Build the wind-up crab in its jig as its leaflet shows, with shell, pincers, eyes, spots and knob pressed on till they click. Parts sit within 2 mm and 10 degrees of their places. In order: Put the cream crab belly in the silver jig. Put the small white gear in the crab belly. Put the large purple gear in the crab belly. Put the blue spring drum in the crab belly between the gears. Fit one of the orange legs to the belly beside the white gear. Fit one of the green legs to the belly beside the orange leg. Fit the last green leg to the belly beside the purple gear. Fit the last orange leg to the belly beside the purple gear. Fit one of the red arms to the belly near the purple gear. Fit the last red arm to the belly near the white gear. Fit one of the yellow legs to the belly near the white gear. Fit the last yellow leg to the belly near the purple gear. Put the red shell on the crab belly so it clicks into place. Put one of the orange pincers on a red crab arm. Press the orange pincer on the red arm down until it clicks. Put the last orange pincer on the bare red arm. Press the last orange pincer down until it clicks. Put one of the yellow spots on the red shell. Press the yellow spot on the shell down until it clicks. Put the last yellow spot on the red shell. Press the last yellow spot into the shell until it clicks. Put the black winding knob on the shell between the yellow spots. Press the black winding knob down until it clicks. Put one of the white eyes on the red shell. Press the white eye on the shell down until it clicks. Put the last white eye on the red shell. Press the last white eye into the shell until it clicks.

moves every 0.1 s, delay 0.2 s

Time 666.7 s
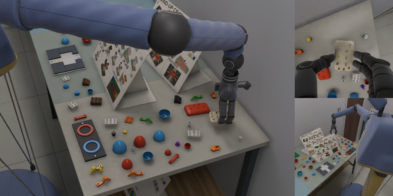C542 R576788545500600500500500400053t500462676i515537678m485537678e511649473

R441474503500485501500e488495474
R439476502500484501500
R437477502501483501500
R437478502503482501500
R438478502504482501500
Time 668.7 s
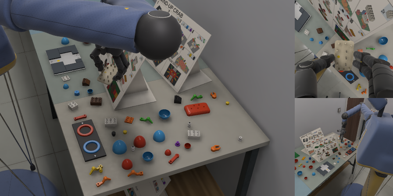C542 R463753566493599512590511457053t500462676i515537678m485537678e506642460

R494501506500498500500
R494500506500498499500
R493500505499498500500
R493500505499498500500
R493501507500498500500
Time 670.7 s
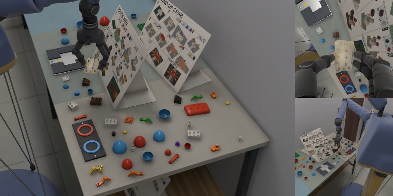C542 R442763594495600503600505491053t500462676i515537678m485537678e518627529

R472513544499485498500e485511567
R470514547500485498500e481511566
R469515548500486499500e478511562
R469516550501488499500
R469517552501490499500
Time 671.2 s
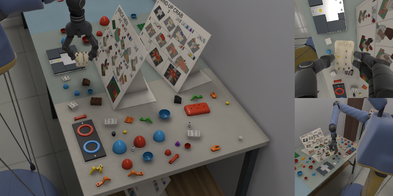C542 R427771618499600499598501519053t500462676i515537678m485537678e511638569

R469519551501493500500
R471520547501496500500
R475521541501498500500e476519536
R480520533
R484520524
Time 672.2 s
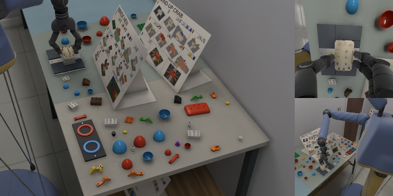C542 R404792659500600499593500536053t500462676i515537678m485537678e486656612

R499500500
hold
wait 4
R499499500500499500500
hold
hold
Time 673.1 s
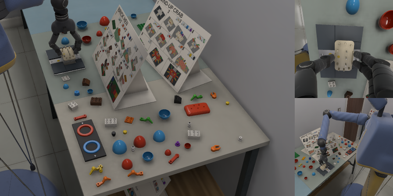C542 R404794659500600500593500535053t500462676i515537678m485537678e486657612

hold
hold
hold
R499500500
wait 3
R498500499
R498503498
R498506497
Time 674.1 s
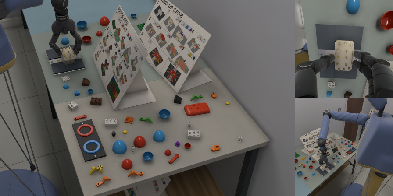C542 R404794659500600500593500536053t500462676i515537678m485537678e486657612

R499507497500501499500
R499507497
R498506498
R498504499
R499502500
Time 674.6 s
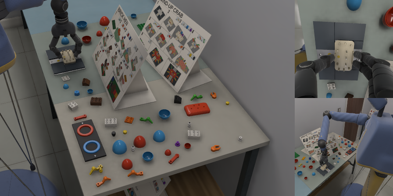C542 R404798658501600500593499535053t500462676i515537678m485537678e485660612

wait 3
Rt500508499i500494499m500493499
Rt500500499i500499500m500499500
Rt500499500i500502500m500502500
Rt500498500i500503500m500503500
Rt500497500i500504500m500504500
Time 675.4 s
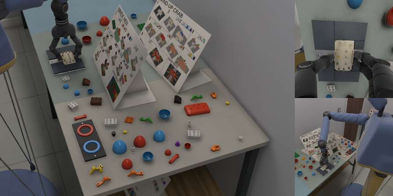C542 R404799658501600500593499535055t500460676i515538678m485538678e485661612

Rt500495500i500504500m500504500
hold
Ri500502500
R499498500
R499496500
R498492500
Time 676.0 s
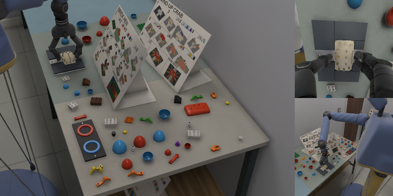C542 R404799658501600500593499535065t500455677i515543678m485543678e485661612

R498489500
R499490500
R499492500499500500500
hold
R499498500
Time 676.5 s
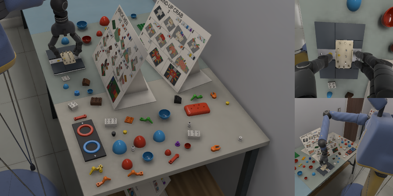C542 R404795658501600500594499535065t500455677i515543678m485543678e486658612

hold
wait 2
R498497499t500508500i500492500m500492500
R498495499t500512500i500488500m500488500
R500491498t500512500i500488500m500488500
R502486495t500512500i500488500m500488500
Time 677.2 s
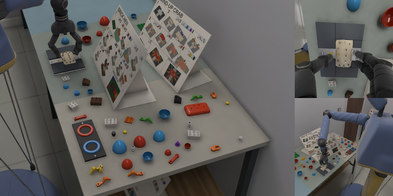C542 R403794658501600499594500535062t500457677i515541678m485542678e486658612

R506481489t500512500i500488500m500488500
R511478481500501500500t500503499i500498499m500497499e515481482
R517478470500502500500t500512496i500491497m500490497
R523479460500504500500t500502500i500499500m500499500
R528482452500507500500t500510497i500492498m500492498
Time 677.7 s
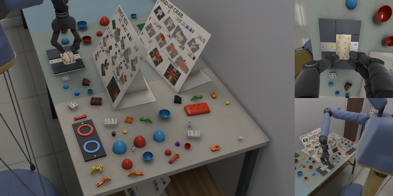C542 R407786652501600499594499535027t500475676i515524678m485524678e490651607

R531485448499510500500t500498502i500501501m500500501
R531488446499513500500t500503500i500498500m500498500e531492440
R531489446499516500500t500511496i500491498m500491498e529490436
R530490448499517501500t500501500i500500501m500499500e526493431
R529491449499518501500t500494503m500503502e523495427
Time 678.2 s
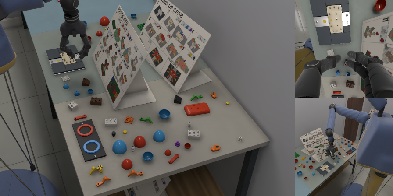C542 R423777626501600500598499519017t500481675i515520677m485519677e507644580

R527492452500518500500t500491504m500505502e519498426
R527491455500517500500e515498423
R526492457500516501500t500499500e510497421
R526492459500516501500e505496421
R526492461500515500500
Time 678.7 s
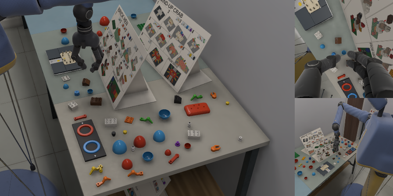C542 R440772598499600501599501486018t500479677i515519678m485519678e518641539

R527493462500515500500
R529494463500515500500
R530494464500515500500e485504422
R533495465500516500500e481504423
R536495467500516500500e477506428
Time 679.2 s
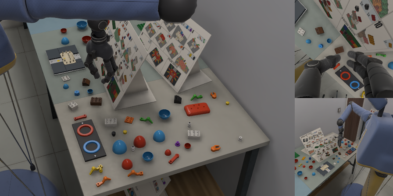C542 R456769576497600503590504457018t500479676i515520678m485519678e517641495

R541497467499516499500
R547499466499518499500
R552498467499520499500
R555500468499520499500
R557501472498520499500
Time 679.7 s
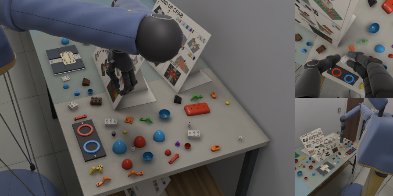C542 R478767557498600504572504431018t500479676i515520678m485519678e504645456

R558503474498520499500
R559504478498520499500
R560505479498520499500
R561506482498520499500
R561507483498520498500
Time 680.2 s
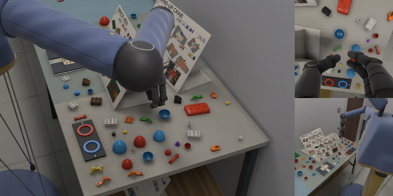C542 R511769541498600502540503409018t500479676i515520678m485519678e494651439

R561507485498520498500
R562508487499520498500
R562510489500519499500
R561512490500518499500
R560513491499517498500
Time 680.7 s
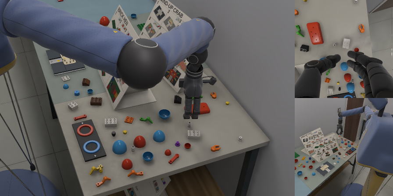C542 R545775531498600500502500400018t500479676i515520678m485519678e496650443

R559515492499515498500e521488539
R555516494500512498500e522489542
R553516495500509497500
R542518496499505498500
R531518498499503498500
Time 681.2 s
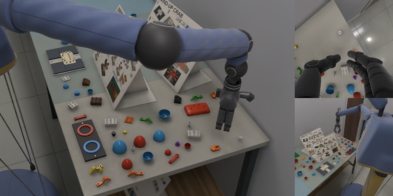C542 R579784525498600501472500404018t500479676i515520678m485519678e506648460

R521516500e509519525
R511512500
R505508501
R502503503
R499500502
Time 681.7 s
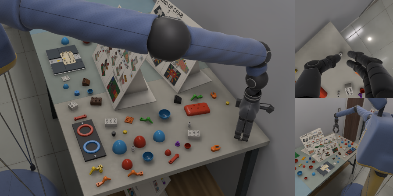C542 R595794522498600500466499406018t500479676i515520678m485519678e512653474

R498499501
hold
hold
hold
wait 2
R498497500
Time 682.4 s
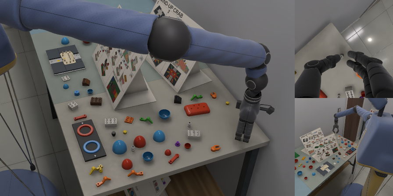C542 R596795523499600500467500406018t500479676i515520678m485519678e512654475

hold
R499497500
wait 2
R499500501
R499502502
R499505503
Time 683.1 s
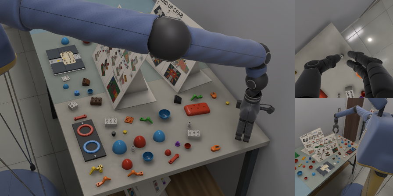C542 R596795523499600500467500406018t500479676i515520678m485519678e512654475

R499508503
R499509502
R499508501
R499505500
R498502500
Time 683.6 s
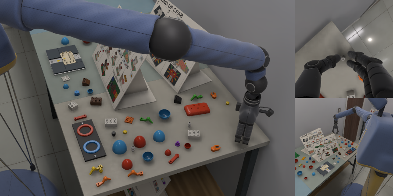C542 R597800524499600500467500406018t500479676i515520678m485519678e513656478

R498500500
hold
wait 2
Rt500505500i500496500m500495500
hold
Rt500505500i500496500m500495500
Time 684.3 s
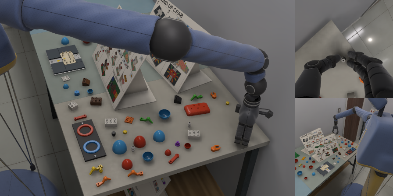C542 R597802524499600500467500406018t500479676i515520678m485519678e513657479

Rt500504500i500496500m500496500
Rt500501500i500499500m500499500
Rt500502500i500499500m500498500
Rt500502499
hold
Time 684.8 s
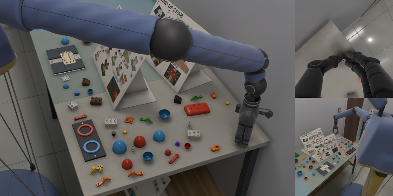C542 R597802524499600500467500406006t500485677i515515678m485514678e513657479

Ri500499500m500498499
hold
Rt500501500
R499497500
R498496500
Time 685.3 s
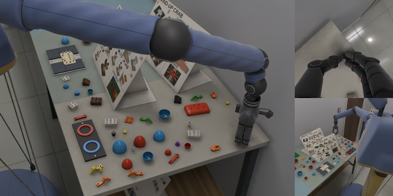C542 R597802524499600500467500406005t500486676i515514678m485513678e513657479

R497492500
R496486500
R492478501
R486471502
R476466504
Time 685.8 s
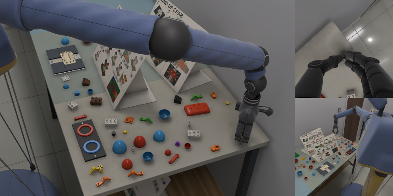C542 R596798524500600500467500406005t500486676i515514678m485513678e513656477

R466463507
R457462509
R451465510
R445468511501500500500
R442471511
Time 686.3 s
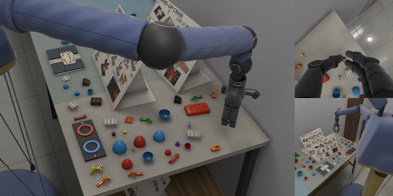C542 R576777528501600500467500406005t500486676i515514678m485513678e504649456

R441474512502500501500
R440477513503500501500
R439480512504499501500
R438481513504499501500
R438484514504500501500
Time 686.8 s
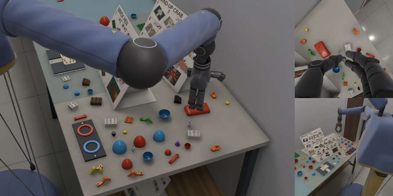C542 R547765535503600504467505406005t500486676i515514678m485513678e496650441

R437486515504500502500
R437488516503500503500
R437490517503500503500
R438493520502500504500
R439495522502500504500
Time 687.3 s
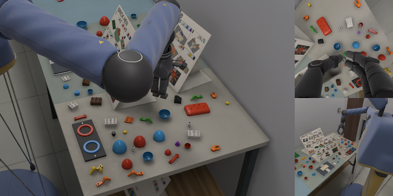C542 R513757543502599511467511406005t500486676i515514678m485513678e488652431

R441498526501499504500
R442500531500499504500
R446502535499500504500
R451504538499500504500
R456506539499499503500
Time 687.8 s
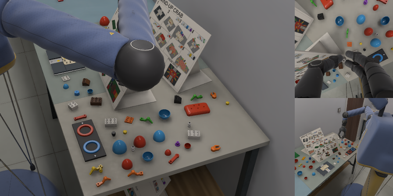C542 R478756559497599512467511406005t500486676i515514678m485513678e499650446

R463507539498499502500
R467507538498500502500
R470507538498500501500
R471508539498499500500
R472508540
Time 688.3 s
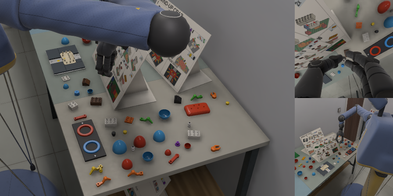C542 R460760578494599509467506406005t500486676i515514678m485513678e512651475

R472508540499499500500
R473509541498499500500
R473509542498499499500
R473509542499499498500
R472509543499499498500
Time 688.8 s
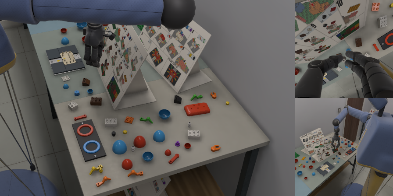C542 R445765601494600504469502405005t500486676i515514678m485513678e520655517

R471510545498499498500
R470511546498499498500
R468512548499499498500e477458584
R466513550500499498500e468437590
R465515555500500498500e464465582
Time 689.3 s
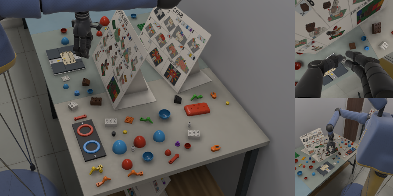C542 R430772626497600500470499404005t500486676i515514678m485513678e514662558

R463518555499500499500
R469518548
R474519539
R479519530
R484518523
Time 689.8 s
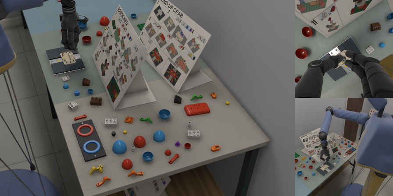C542 R411783655499600498471498404005t500486676i515514678m485513678e493653603

R489515515
R493511509
R496508504
R498504501e499501501
R499501500e501499499
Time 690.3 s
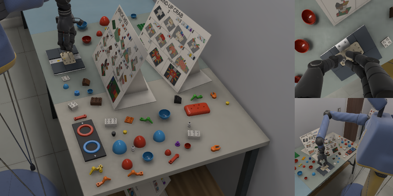C542 R406791663499600498471498404005t500486676i515514678m485513678e488659610

hold
hold
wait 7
R499500500
hold
hold
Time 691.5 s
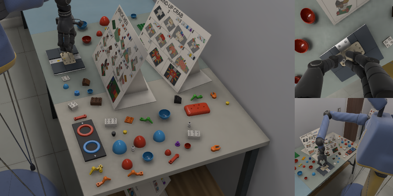C542 R406792663499600499471499404005t500486676i515514678m485513678e487660610

hold
R498501499
R497503499
R497505499501499500500
R497506499
R498506499
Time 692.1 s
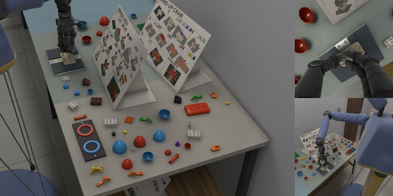C542 R406793663499600499471499404005t500486676i515514678m485513678e487661610

R498506500
R498504500
R499502500
hold
hold
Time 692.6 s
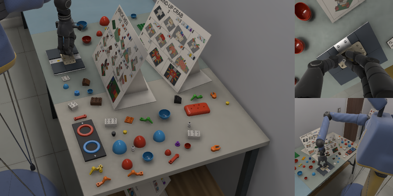C542 R405797663499600500472500404005t500486676i515514678m485513678e487664610

R498499499
hold
hold
hold
Rt500501500m500499500
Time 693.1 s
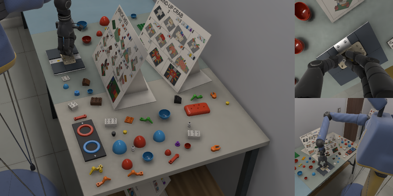C542 R405797663499600500472500404005t500486676i515514678m485513678e487664610

Rt500499500m500499500
Rt500498500i500502500m500502500
Rt500497500i500503500m500503500
Rt500497500i500504500m500503500
R499499500t500498500
hold
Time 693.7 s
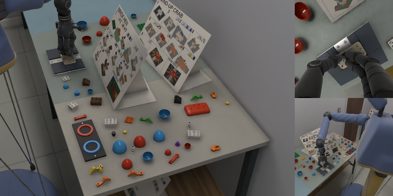C542 R405797663499600500472500404008t500484677i515515678m485515678e487664610

Rt500499500i500499500
R499498500i500499500
R499496500
R499493500
R498492500
R498492500
